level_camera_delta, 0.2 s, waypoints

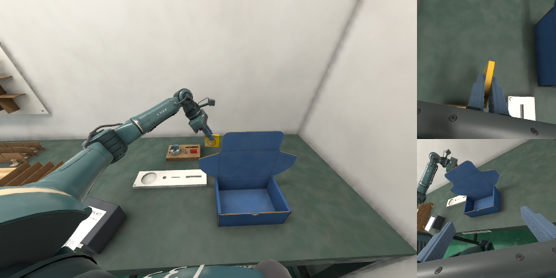R 385 168 28, -42 52 75, 90 37 25, 110. L 14 359 520, 54 84 -6, -11 0 -99, 8. Base. Head 22 36. Camera 497, 0 58 81, 100 0 0

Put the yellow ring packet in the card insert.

R500500500 L460510530500493501498 B500500500 E499500
